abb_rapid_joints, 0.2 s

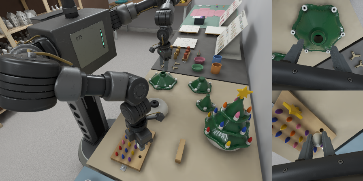R joints 108 28 -125 103 -61 10 -79, 525 -237 906, 0 1 -100, 88 -47 0, 20. L joints 113 45 -117 134 -72 4 -139, 398 290 946, 0 0 -100, -70 71 0, 63. Torso joints 719. Base. Camera 723 -514 1460, -44 64 -63, 86 51 -8
T_ROB_R: MoveAbsJ [108.2,27.7,-125.0,103.2,-60.7,9.9,-79.2], vmax, fine, tool0;
T_ROB_R: g_MoveTo 20.2;
T_ROB_L: MoveAbsJ [112.5,45.0,-116.5,134.1,-71.9,4.5,-139.2], vmax, fine, tool0;
T_ROB_L: g_MoveTo 62.6;
Set_torso [719.0];
Set_base [0.0,0.0,0.0];

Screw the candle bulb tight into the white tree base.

T_ROB_R: MoveAbsJ [111.7,22.5,-123.1,105.3,-61.6,13.5,-90.5], vmax, fine, tool0;
T_ROB_R: g_MoveTo 0.0;
T_ROB_L: MoveAbsJ [112.5,45.1,-116.5,134.0,-71.9,4.5,-139.4], vmax, fine, tool0;
Set_base [0.1,0.0,0.0];
